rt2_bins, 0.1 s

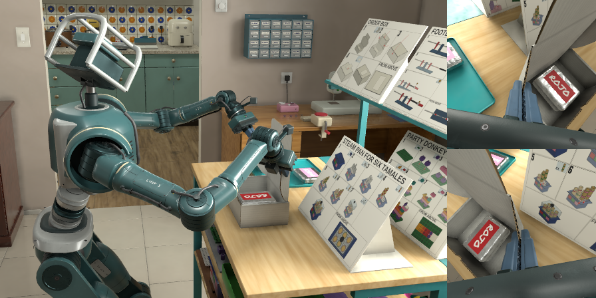R 602 -143 194, 49 52 -70, 73 -69 -1, 2. L 601 150 198, 48 -54 -69, -74 -67 1, 2. Base. Camera 102 -1528 739, 20 93 -31, 98 -21 2

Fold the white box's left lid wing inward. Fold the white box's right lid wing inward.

0 126 131 128 126 129 107 254 125 124 129 129 128 149 255 128 128 128
